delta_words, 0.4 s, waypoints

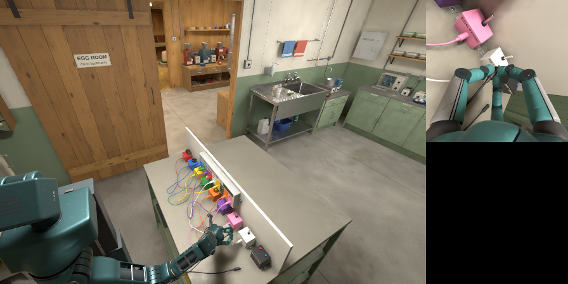R 118 959 585, 73 51 45, 67 -42 -61, 8, tips 0 -14 152, 8 4 150, -12 7 152. Base. Camera 1943, 2 56 83, 100 -3 0

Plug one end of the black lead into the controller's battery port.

R right 16 down 19 away 8 tipnear 2 cw 2 tipleft 3 close 8t500504499i500500500m502495499
